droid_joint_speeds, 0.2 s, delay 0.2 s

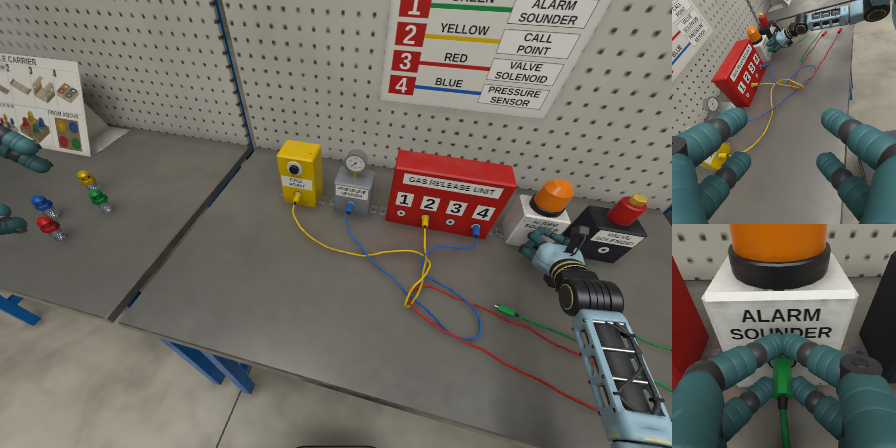R joints -7 27 15 95 18 -26 101, 558 -492 925, 90 -25 -36, -27 -96 0, 0, tips 19 -6 129, 19 4 130, -19 11 130, -19 -13 130. L joints 18 57 36 112 -50 107 -145, 335 308 1281, 19 -87 -46, -93 0 -37, 51, tips 19 33 131, 19 -33 131, -19 -33 131, -19 33 131. Torso joints 758. Base. Head 0 48. Camera 125 2 1457, 67 0 -74, 0 -100 0

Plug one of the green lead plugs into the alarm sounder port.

[-0.17, -0.05, 0.09, 0.21, -0.01, -0.06, 0.01, 1.00, 0.000, 0.000, 0.000, 0.000, 0.000, 0.000, 0.000, 0.000, 0.000, 0.000, 0.000, 0.000, -0.02, -0.02, 0.05, 0.02, 0.01, 0.02, 0.02, 0.54, 0.000, 0.000, 0.000, 0.000, 0.000, 0.000, 0.000, 0.000, 0.000, 0.000, 0.000, 0.000, 0.000, 0.001, 0.000, 0.01, 0.00, 0.00]
